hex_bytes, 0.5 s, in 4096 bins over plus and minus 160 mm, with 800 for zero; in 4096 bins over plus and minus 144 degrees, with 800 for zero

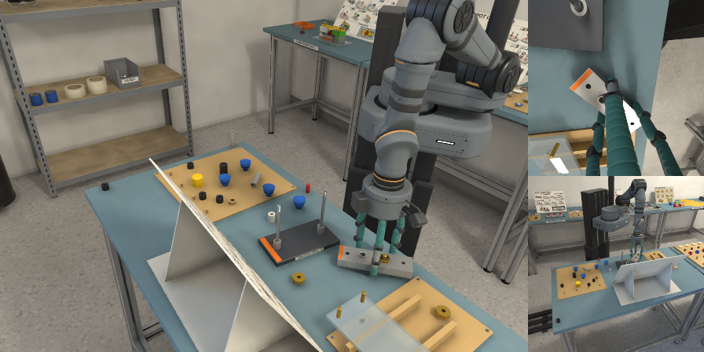R 270 660 701, 2 100 -3, 27 3 96, 71. Base. Camera 678, 1 54 84, 100 -2 0

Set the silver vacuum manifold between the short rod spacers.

89E7FD49D8018037CF871800800800
